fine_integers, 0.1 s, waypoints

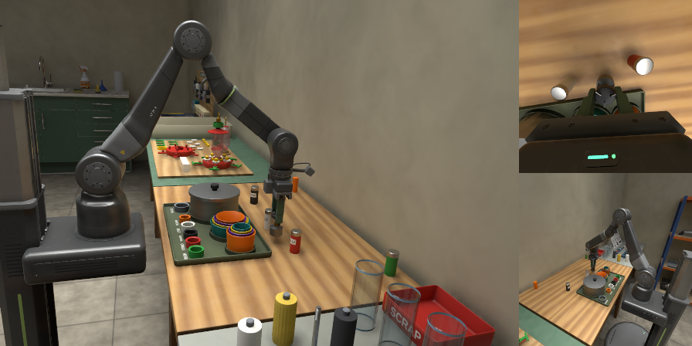R 551 -117 84, 0 0 -100, -10 -100 0, 35. Base. Camera 142 -1135 533, 31 91 -28, 95 -30 6
55147,-11684,8391,-31366,1505,23,3499,0,0,0

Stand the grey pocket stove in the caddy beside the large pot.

50167,-5915,14202,-31390,1448,74,2507,44,-14,7
